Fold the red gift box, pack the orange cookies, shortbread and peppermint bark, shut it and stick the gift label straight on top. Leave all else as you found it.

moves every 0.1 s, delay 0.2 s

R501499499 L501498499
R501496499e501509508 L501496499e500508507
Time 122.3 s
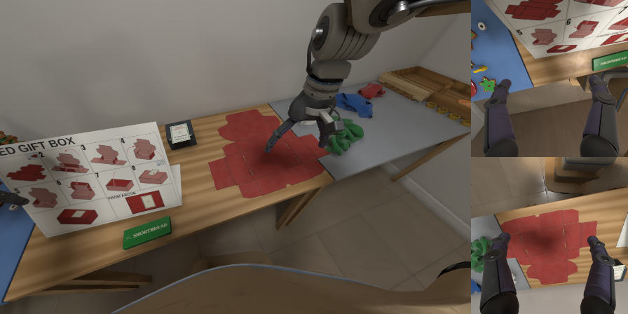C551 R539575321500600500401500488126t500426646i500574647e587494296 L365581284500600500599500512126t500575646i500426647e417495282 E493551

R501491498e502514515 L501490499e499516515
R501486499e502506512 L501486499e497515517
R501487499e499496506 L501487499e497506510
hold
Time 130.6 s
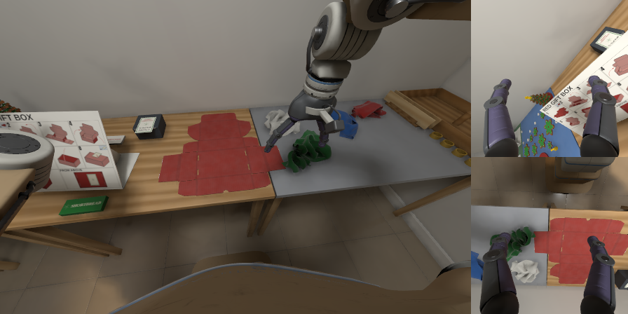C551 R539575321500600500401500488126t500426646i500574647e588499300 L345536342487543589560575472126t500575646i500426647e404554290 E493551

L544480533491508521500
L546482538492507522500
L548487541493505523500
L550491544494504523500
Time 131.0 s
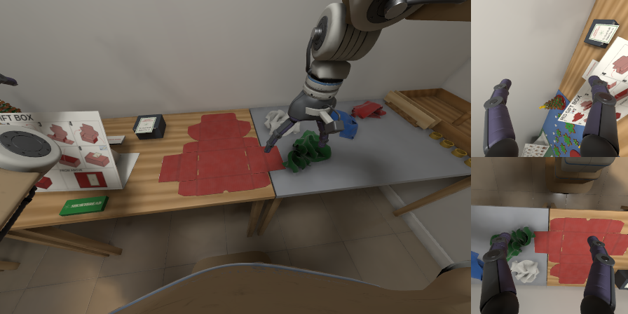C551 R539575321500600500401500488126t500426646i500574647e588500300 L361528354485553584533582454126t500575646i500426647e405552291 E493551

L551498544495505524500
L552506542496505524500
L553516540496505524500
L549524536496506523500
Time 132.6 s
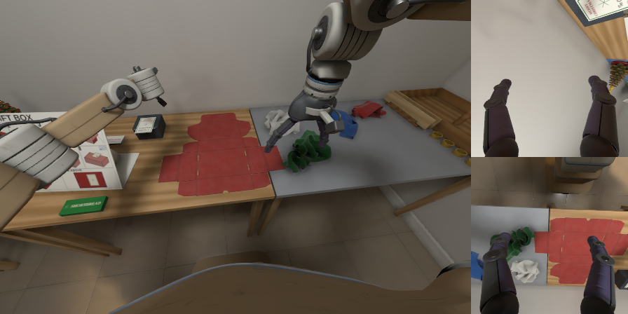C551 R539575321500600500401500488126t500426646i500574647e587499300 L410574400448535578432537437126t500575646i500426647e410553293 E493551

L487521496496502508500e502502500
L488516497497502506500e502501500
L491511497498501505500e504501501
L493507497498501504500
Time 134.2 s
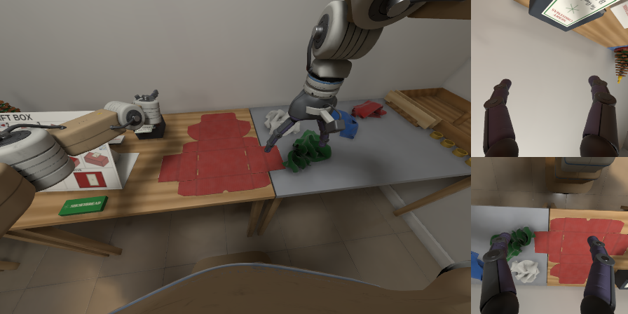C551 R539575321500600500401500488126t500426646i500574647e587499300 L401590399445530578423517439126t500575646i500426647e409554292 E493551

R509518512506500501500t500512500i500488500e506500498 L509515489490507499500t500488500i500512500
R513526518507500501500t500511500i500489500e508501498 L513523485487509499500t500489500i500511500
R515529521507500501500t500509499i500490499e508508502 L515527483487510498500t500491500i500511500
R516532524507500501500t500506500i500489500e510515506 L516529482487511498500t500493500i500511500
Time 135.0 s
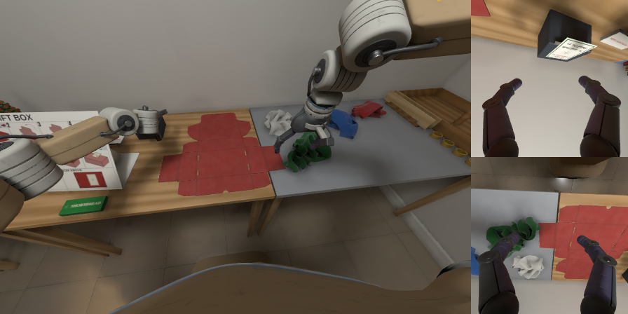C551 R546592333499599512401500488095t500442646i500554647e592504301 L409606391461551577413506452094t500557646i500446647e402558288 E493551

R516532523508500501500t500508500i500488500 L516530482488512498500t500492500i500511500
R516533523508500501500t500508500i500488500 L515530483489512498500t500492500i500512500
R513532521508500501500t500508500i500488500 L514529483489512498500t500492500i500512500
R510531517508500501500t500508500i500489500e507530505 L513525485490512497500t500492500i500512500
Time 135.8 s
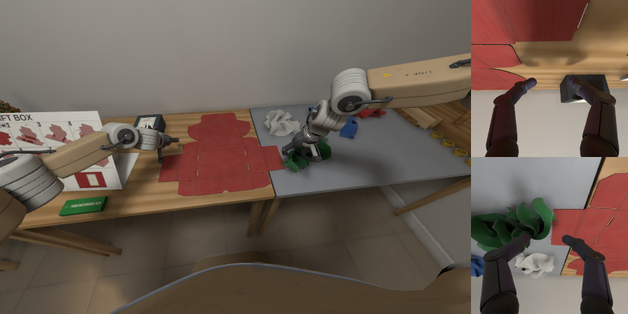C551 R557619352496595531401500488051t500461646i500528647e600525305 L422631378488574566401500483051t500540646i500471647e400564285 E493551

R500503500501500500500t500510497i500482494 Lt500490497i500518495
Rt500503500i500501500 L500499498t500496499i500505499
Lt500488498i500511496
Lt500500501i500490502
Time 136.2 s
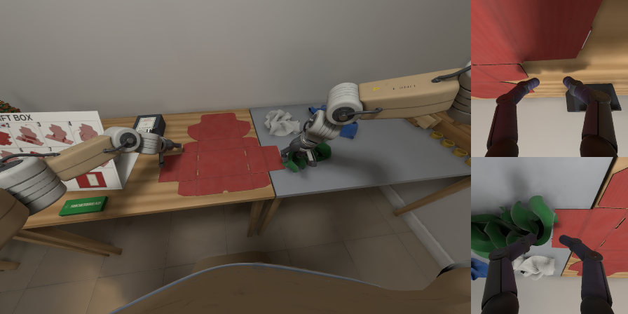C551 R557624354496594534401500488034t500471645i500521645e600529306 L424636376492577564401500487035t500530646i500478646e400565285 E493551

Lt500502501
R499497498 L499498499
hold
R500497498
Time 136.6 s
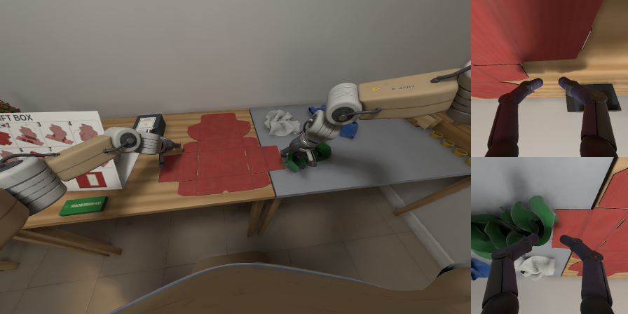C551 R557625354496594534401500488035t500474646i500526646e600529306 L424636376492577564401500487029t500524645i500479645e400565285 E493551

R500498498
hold
hold
R499511500
R498524501
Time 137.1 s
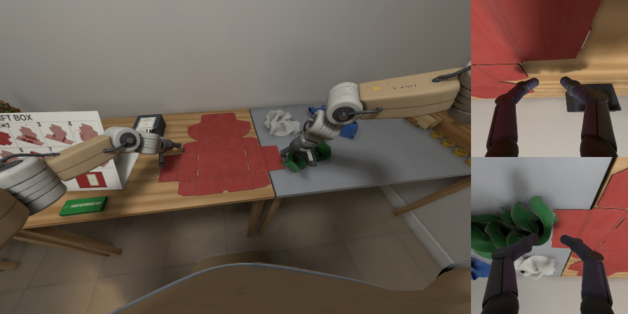C551 R557624354496594534401500488036t500474646i500526647e600529306 L424636376492577564401500487035t500526646i500474646e400565285 E493551

R498529502 L500499499
R499523502
R500513500
hold
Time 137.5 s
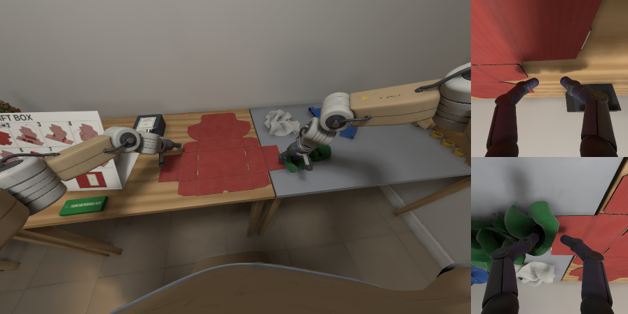C551 R557632354496594533401500488036t500474646i500526647e598534307 L424636376492577564401500487035t500526646i500474646e400565285 E493551

hold
Rt500505500i500495500
hold
R500499499t500505500i500495500
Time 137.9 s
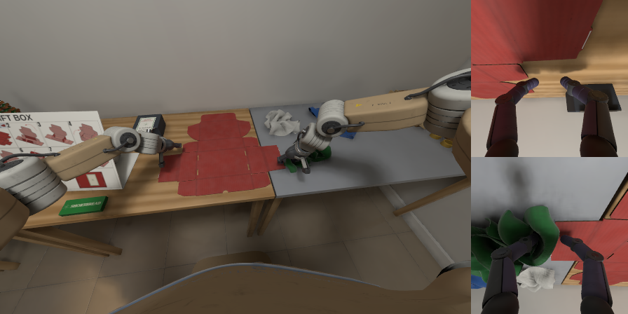C551 R557636355496594534401500488036t500474646i500526647e597537308 L424636376492577564401500487035t500526646i500474646e400565285 E493551

Rt500505500i500495500
Rt500505500i500495500
Rt500505500i500495500
Rt500505500i500495500
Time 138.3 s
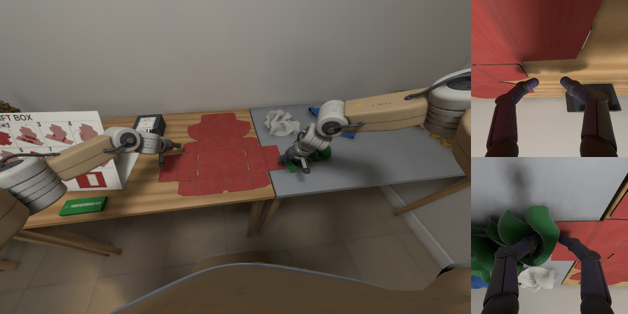C551 R557636355496594534401500488025t500480646i500521647e597537308 L424636376492577564401500487035t500526646i500474646e400565285 E493551

Rt500505500i500495500
Rt500505500i500495500
Rt500505500i500495500
Rt500505500i500495500
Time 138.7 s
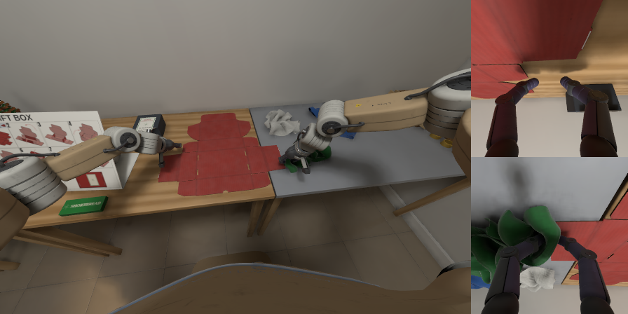C551 R557636355496594534401500488013t500486646i500515647e597537308 L424636376492577564401500487035t500526646i500474646e400565285 E493551

Rt500505500i500495500
Rt500505500i500495500
Rt500505500i500495500
Rt500506499i500494499
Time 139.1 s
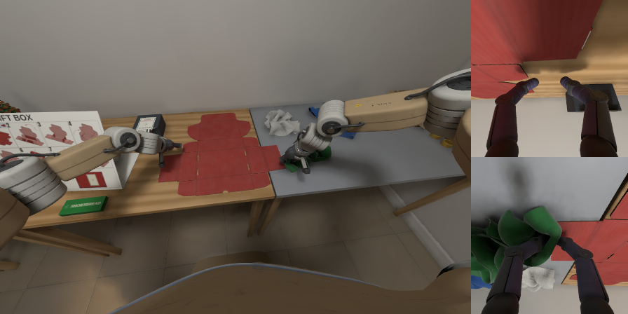C551 R557636355496594534401500488002t500492646i500510647e597537308 L424636376492577564401500487035t500526646i500474646e400565285 E493551

Rt500507499i500492499
Rt500506497i500493497
Rt500510495i500486494
Rt500515493i500479490
Rt500516493i500478490
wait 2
R500497499t500516492
R503490500
R508484500
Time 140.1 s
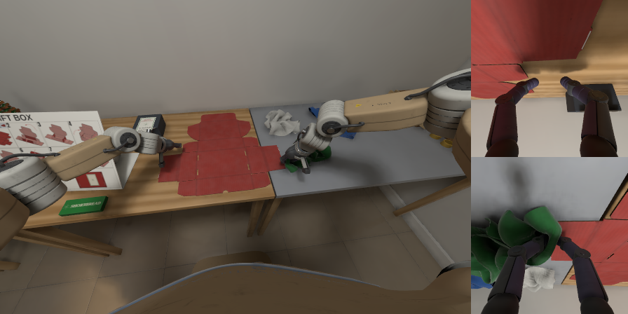C551 R557636355496594534401500488000t500493648i500509648e597537308 L424636376492577564401500487035t500526646i500474646e400565285 E493551

R515486502
R519493502
R520502503
R515507502e509510496
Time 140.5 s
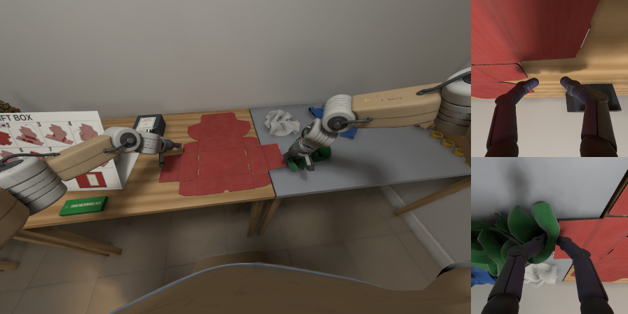C551 R560632355496594534401500488000t500493648i500509648e600534306 L424636376492577564401500487035t500526646i500474646e400565285 E493551

R509507500
hold
hold
hold
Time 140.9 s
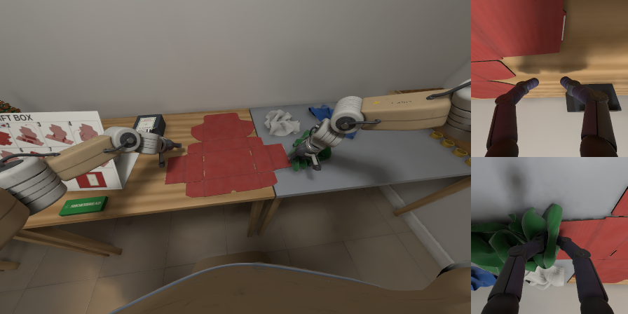C551 R566634357496594534401500488000t500493648i500509648e604537304 L424636376492577564401500487035t500526646i500474646e400565285 E493551

hold
hold
hold
hold
hold
hold
hold
R500498499
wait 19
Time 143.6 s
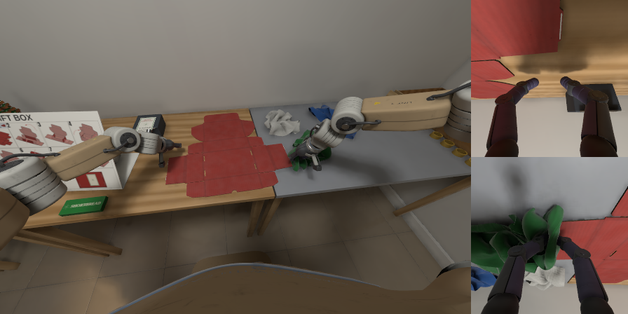C551 R566634357496594534401500488000t500493648i500509648e604537304 L424636376492577564401500487035t500526646i500474646e400565285 E493551

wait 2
L512497486497500499500
L526496473494499499500
L537495463492499499500e508500504
L541495459491499499500
L542494457490499499500
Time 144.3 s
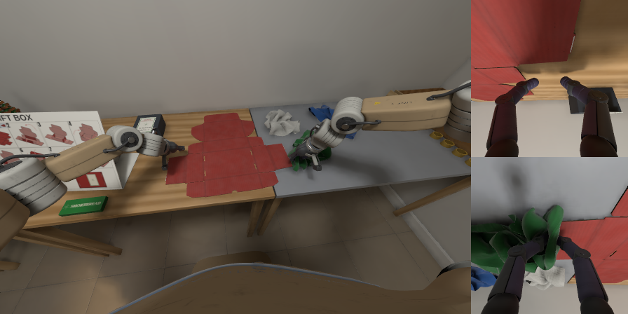C551 R566634357496594534401500488000t500493648i500509648e605537304 L431635369492580560401500487035t500526646i500474646e400566284 E493551

L542495457490498499500
L540495460490498499500
L537498463491499499500e530495511
L526507474493499499500e521492509
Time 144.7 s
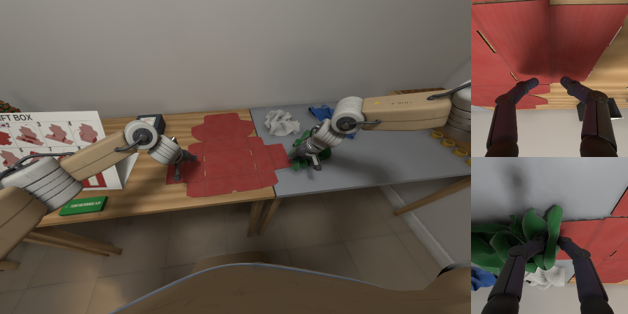C551 R566634357496594534401500488000t500493648i500509648e604537304 L447634352493587549401500485035t500526646i500474646e406567286 E493551

L513516484e512495505
L504516493
L501510497499500500500
L500506498
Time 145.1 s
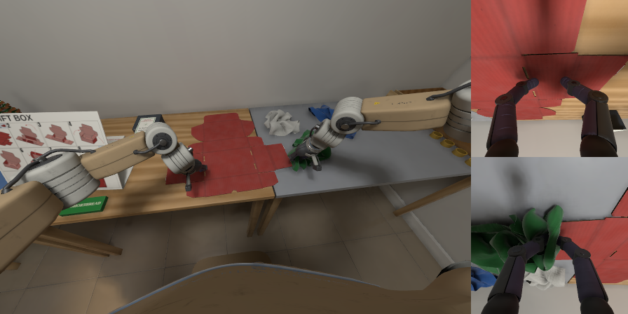C551 R566634357496594534401500488000t500493648i500509648e604537304 L456639343493590542401500484035t500526646i500474646e414567289 E493551

L499508498
L496508497t500496500i500505500
L492508496t500491499i500511498
L486508496t500487497i500519495
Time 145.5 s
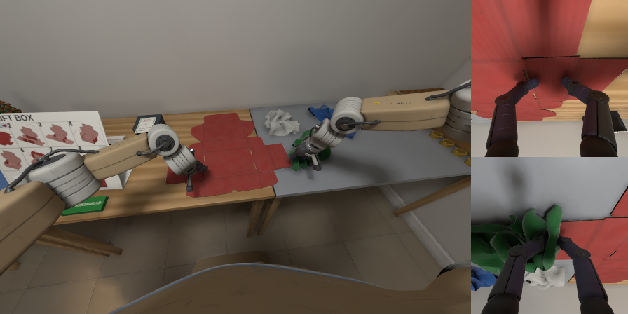C551 R566634357496594534401500488000t500493648i500510648e604537305 L457639344492590543401499484035t500527645i500475645e415567290 E493551

L482508495
L481506494t500496500i500509498
L481504493t500506503i500497502
L480503493t500512505i500491504
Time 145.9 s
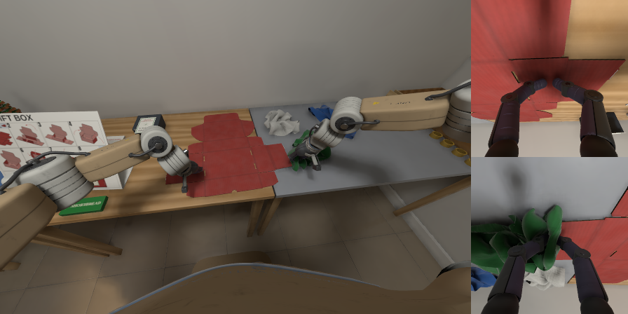C551 R566634357496594534401500488000t500494648i500510648e604537305 L452640343493590542401500484004t500511640i500490641e411567288 E493551

L482503494t500513505i500491504
L487504496499500500500t500512504i500491503
Li500494502
Lt500509503i500495502
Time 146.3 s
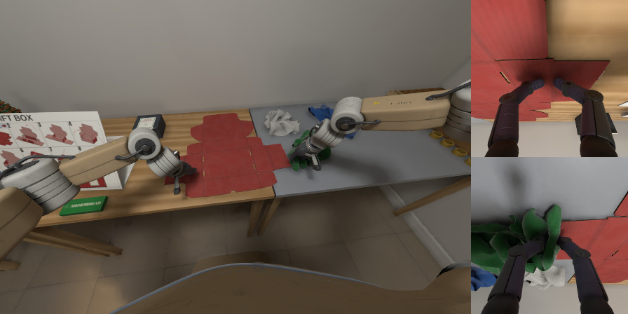C551 R566634357496594534401500488000t500494647i500510649e604537305 L446639342494590543401500484016t500515643i500483644e404567286 E493551

hold
Li500495502
Lt500509503
hold
Li500495503
hold
hold
Lt500509503
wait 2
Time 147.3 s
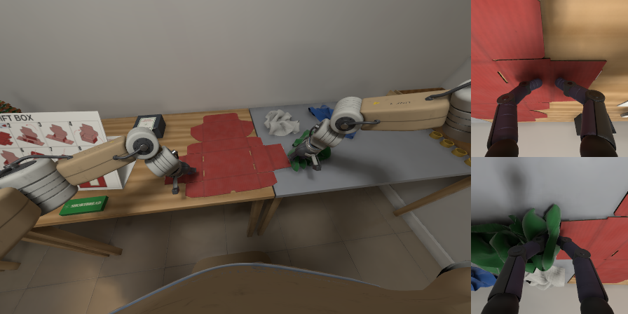C551 R566634357496594534401500488000t500494647i500510649e604537305 L445639342494590542401501484020t500518643i500480644e404567286 E493551

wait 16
R500499499500499500500
R502500501500498500500t500519490i500471485
R505500502500496500500t500521489i500470483
R508501502i500469483
R511501501
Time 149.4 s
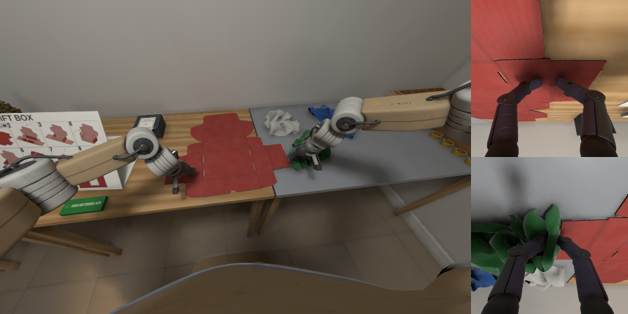C551 R566635358495594534401500486000t500494647i500510648e604537305 L445639342494590542401501484021t500518643i500480644e404567286 E493551

R514500501
R516499501i500467482
R514499501
R512500500
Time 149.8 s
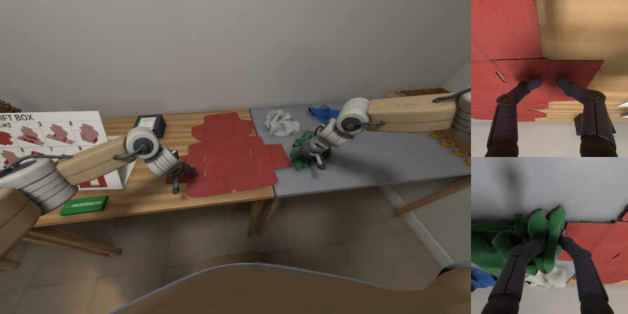C551 R570635358493594533401499483000t500497647i500512649e607538304 L446639342494590542401501484024t500519643i500478645e404567286 E493551

R509500500
Lt500504502i500503501
hold
Li500504500
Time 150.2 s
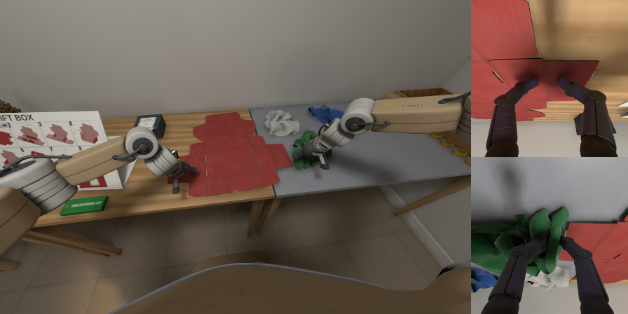C551 R572635359493594533401498483000t500498646i500514649e609538302 L446639342494590542401501484030t500520644i500474645e404567286 E493551

hold
Li500503501
Lt500505502
hold
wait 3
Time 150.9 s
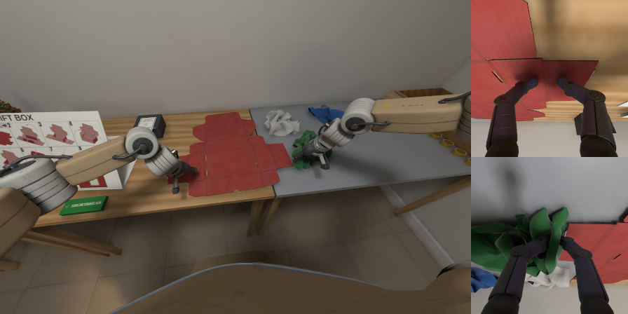C551 R572635359493594533401498483000t500498646i500514649e609538302 L446639342494590542401501484030t500520644i500473646e404567286 E493551

Lt500506502i500503501
hold
Li500502501
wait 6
Li500503501
hold
hold
Li500504500
hold
hold
Lt500505501
Lt500504501i500506500
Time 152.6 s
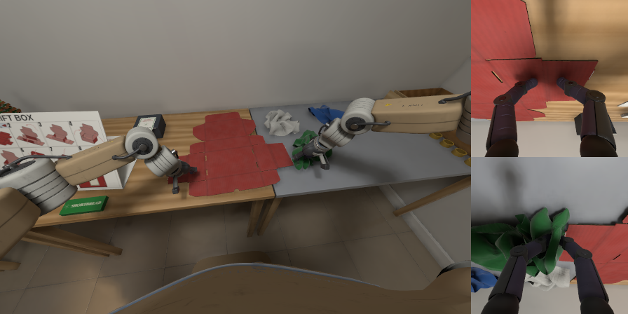C551 R572635359493594534401499483000t500498646i500513649e609538302 L446639342494590543401502484031t500520644i500472646e404567286 E493551

Lt500503501i500507500
R504499499 Lt500501501i500510499
Lt500500501i500511499
hold
Lt500502501i500510499
Lt500504501i500505500
Lt500505502i500502501
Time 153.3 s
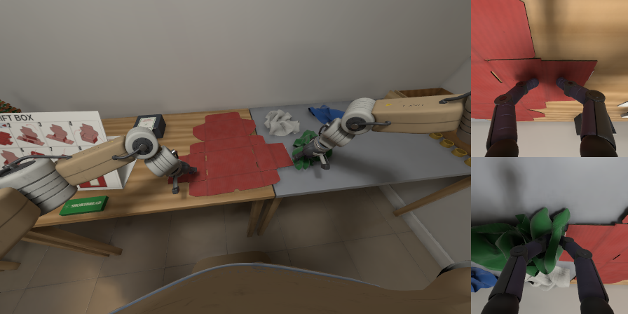C551 R573635359493594534401499483000t500498646i500513649e609538302 L446639342494590542401501484026t500518644i500476645e404567286 E493551

Lt500506502i500500501
hold
Lt500507502i500499501
hold
hold
Li500498502
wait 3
